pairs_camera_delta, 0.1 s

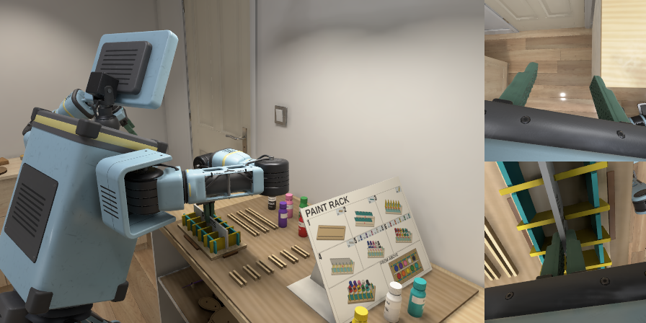R -120 207 1218, 1 95 30, -84 18 -52, 5. L -485 -140 1482, 39 64 66, 38 54 -75, 70. Base. Camera 651, -1 -95 -30

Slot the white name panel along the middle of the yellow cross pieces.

R: position x=+0 y=+0 z=-1 grip=+15 | L: position x=+0 y=+0 z=+0
